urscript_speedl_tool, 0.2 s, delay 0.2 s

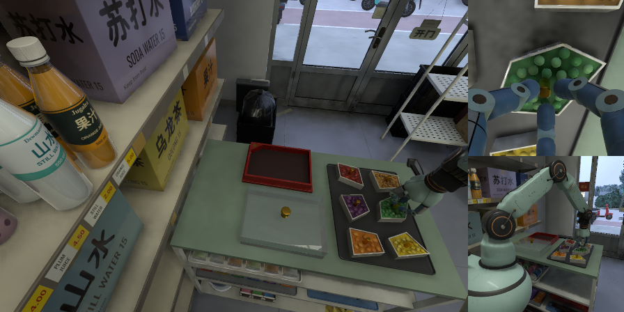R 557 656 373, 0 99 16, 90 8 -43, 17, tips 0 -16 147, 14 8 147, -15 9 147. Base. Camera 724, 0 75 66, 100 0 0

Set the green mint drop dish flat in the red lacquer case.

speedl(in_tool([-0.001, 0.002, 0.020, 0.00, 0.00, 0.00]), a=5)
rq_move(255)
set_thumb([0.000, 0.000, 0.000])
set_index([0.004, 0.001, -0.005])
set_middle([0.008, -0.005, 0.000])
set_base([0.000, 0.000, 0.00])
